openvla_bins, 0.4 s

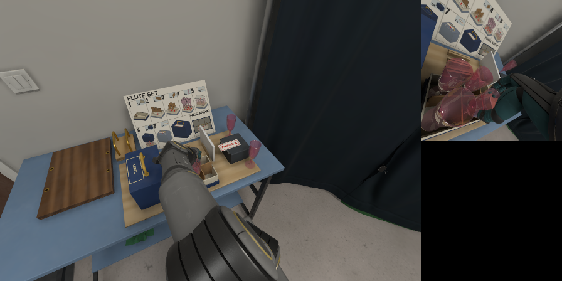R -67 95 660, 4 69 72, 35 -68 64, 40, tips 13 13 105, 18 65 105, 4 66 106. Base. Camera 1512, 0 -71 -71

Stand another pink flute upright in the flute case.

128 131 132 128 128 128 79 128 128 128 128 128 128 128 128 128 128 128 128
